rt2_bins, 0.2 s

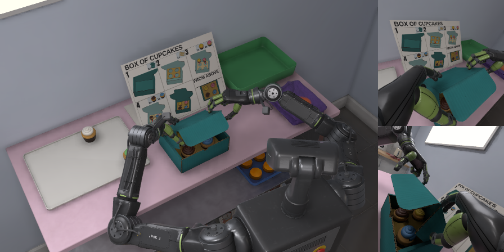R 585 -58 154, 17 56 -81, 45 68 57, 56, tips 15 12 124, 24 82 125, 6 83 125, -10 40 66, -22 39 60. L 535 130 188, -12 -68 -73, -99 15 2, 94, tips 15 8 124, 24 -101 126, 7 -101 125, -10 -40 67, -21 -39 60. Base. Camera -489 535 1422, 62 -27 -74, -41 -91 -1

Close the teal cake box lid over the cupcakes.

0 128 128 128 128 128 128 112 128 128 128 128 128 128 128 128 128 128 128 128 128 128 128 124 117 128 128 127 173 6 128 128 128 128 128 128 128 128 128 128 128 128 128 128 128 128 128 128
